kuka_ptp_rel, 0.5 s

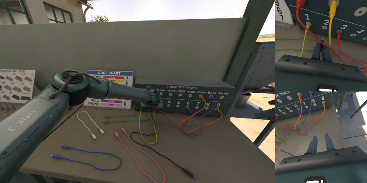R joints 140 89 -117 117 -96 79 29, 448 -415 235, 59 0 -81, 0 -100 0, 26. L joints 106 3 -119 74 -110 56 84, 638 -12 99, 66 1 -75, 1 -100 0, 11. Torso joints 386. Base. Camera 121 11 466, 90 11 -43, 12 -99 0

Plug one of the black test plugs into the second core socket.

R: PTP_REL {A1 -0.03, A2 -0.01, A3 -0.03, A4 -0.09, A5 0.01, A6 -0.06, A7 -0.06}
L: PTP_REL {A1 -1.04, A2 -0.83, A3 0.03, A4 -2.54, A5 0.33, A6 -0.60, A7 -1.44}
L: GRIP(0.0)
